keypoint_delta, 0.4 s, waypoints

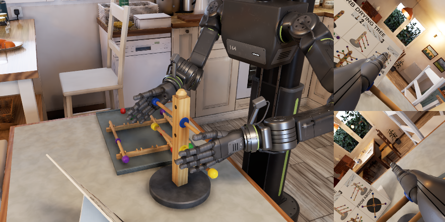R -32 389 812, 6 18 -98, -94 34 0, 23, tips 47 87 62, 22 117 86, 4 129 85, -15 122 82, -34 103 71. L 57 382 657, -84 8 54, 53 -12 84, 24, tips 46 -87 62, 23 -120 81, 3 -127 88, -14 -119 85, -33 -103 72. Base. Camera 611, 0 44 90, 100 0 0

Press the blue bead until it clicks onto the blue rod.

R506500489505497500497500499t501500500i500503496m500500501r500500500l500499501 L493501514500499502496500494t500500500i500499500m500497496r500498497 B500500500
